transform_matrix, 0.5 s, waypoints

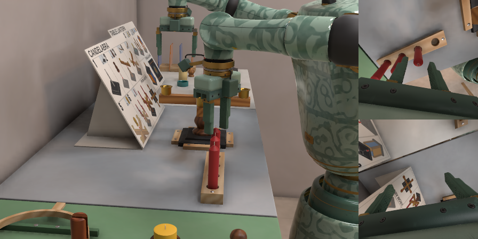R 517 -339 202, 0 0 -100, -94 34 0, 110. L 505 243 121, -1 -1 -100, -79 -62 1, 44. Base. Camera 732 1191 432, -14 -95 -29, -99 14 1
right matrix: -0.341 -0.940 0.004 0.517 -0.940 0.341 0.002 -0.339 -0.003 -0.003 -1.000 0.202; gripper: 0.110
left matrix: 0.618 -0.786 -0.011 0.505 -0.786 -0.618 -0.005 0.243 -0.003 0.012 -1.000 0.121; gripper: 0.044
base: 0.000 0.000 0.000

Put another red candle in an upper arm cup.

left matrix: 0.618 -0.786 -0.006 0.504 -0.786 -0.618 0.000 0.243 -0.004 0.005 -1.000 0.085; gripper: 0.004
